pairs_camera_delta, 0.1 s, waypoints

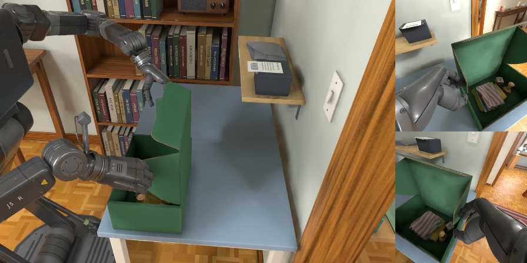R -168 115 820, -3 38 92, 100 -1 4, 33, tips 15 23 124, 21 71 126, 4 72 125, -12 73 122, -27 76 109. L -143 -95 1086, -11 98 17, -98 -13 14, 22, tips 16 -32 122, 21 -67 124, 4 -70 124, -12 -72 122, -28 -74 109. Base. Camera 1623, 1 -78 -62

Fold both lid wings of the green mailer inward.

R: position x=+12 y=-1 z=-5 rotation rx=+1.6 ry=-0.5 rz=-0.6 grip=-9 thumb thumb_x=+0 thumb_y=+9 thumb_z=-1 index index_x=+0 index_y=-3 index_z=-1 middle middle_x=+0 middle_y=-2 middle_z=-1 ring ring_x=+0 ring_y=-4 ring_z=+0 little little_x=+0 little_y=-5 little_z=+0 | L: position x=+13 y=-4 z=-1 rotation rx=-1.3 ry=+0.2 rz=+0.3 grip=+10 thumb thumb_x=+0 thumb_y=+7 thumb_z=+2 index index_x=+0 index_y=-4 index_z=+1 middle middle_x=+0 middle_y=-2 middle_z=+1 ring ring_x=+0 ring_y=+2 ring_z=+0 little little_x=+0 little_y=+1 little_z=+0 | base forward=+1 left=+1 turn_left=+0.0
